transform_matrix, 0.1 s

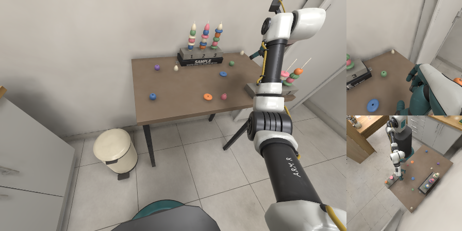R 676 -543 140, 41 21 -89, 46 -89 0, 31, tips 16 15 108, 16 79 108, 6 44 74, -10 40 66, -22 39 60. Base. Head -14 37. Camera 207 -26 409, 59 -19 -79, -24 -97 6
matrix: 0.788 0.458 0.411 0.676 0.406 -0.889 0.213 -0.543 0.463 -0.002 -0.887 0.140; gripper: 0.031; thumb: 0.016 0.015 0.108; index: 0.016 0.079 0.108; middle: 0.006 0.044 0.074; ring: -0.010 0.040 0.066; little: -0.022 0.039 0.060
base: 0.000 0.000 0.000
head: -0.247 0.640

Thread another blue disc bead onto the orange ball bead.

matrix: 0.788 0.458 0.412 0.700 0.405 -0.889 0.213 -0.517 0.464 -0.001 -0.886 0.097
